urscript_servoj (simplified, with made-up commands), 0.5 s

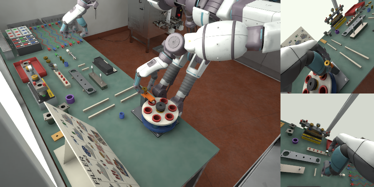R joints 119 58 -89 123 59 -87 80, 681 -220 243, 0 0 -100, 97 -26 0, 26, tips 24 26 134, 25 90 136, 9 54 93. L joints 147 70 -138 138 47 -49 66, 560 241 132, 5 1 -100, -95 30 -4, 19, tips 22 -39 153, 34 -78 154, 8 -77 154. Torso joints 471. Base. Camera 1019 753 710, -48 -57 -67, -78 62 3
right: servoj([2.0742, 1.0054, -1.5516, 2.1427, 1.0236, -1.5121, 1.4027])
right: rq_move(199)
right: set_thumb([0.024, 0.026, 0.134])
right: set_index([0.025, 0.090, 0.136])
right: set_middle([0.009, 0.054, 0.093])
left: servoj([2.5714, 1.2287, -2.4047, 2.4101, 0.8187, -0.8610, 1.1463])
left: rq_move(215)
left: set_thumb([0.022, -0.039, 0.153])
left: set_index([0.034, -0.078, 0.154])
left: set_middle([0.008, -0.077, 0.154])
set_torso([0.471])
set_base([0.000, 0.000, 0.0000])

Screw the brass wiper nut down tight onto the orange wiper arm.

right: servoj([2.0720, 1.0049, -1.5537, 2.1421, 1.0218, -1.5111, 1.4032])
right: set_index([0.025, 0.090, 0.135])
right: set_middle([0.009, 0.055, 0.092])
left: servoj([2.6274, 1.2649, -2.4651, 2.2634, 1.4383, -0.5522, 0.1445])
left: rq_move(246)
left: set_thumb([0.022, -0.049, 0.150])
left: set_index([0.033, -0.073, 0.153])
left: set_middle([0.009, -0.073, 0.153])
set_torso([0.473])
set_base([0.000, 0.000, 0.0001])
